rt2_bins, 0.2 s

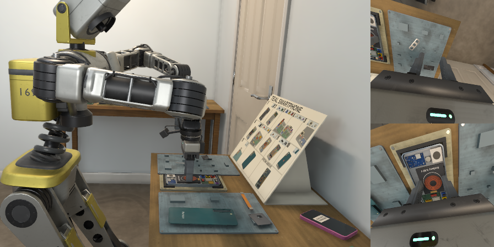R 382 24 25, 0 0 -100, -5 100 0, 48. L 347 252 127, 0 0 -100, -6 100 0, 40. Base. Camera 308 -992 423, 5 97 -22, 100 -4 5

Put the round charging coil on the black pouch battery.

0 128 128 131 128 128 128 145 128 128 128 128 128 128 162 128 128 128
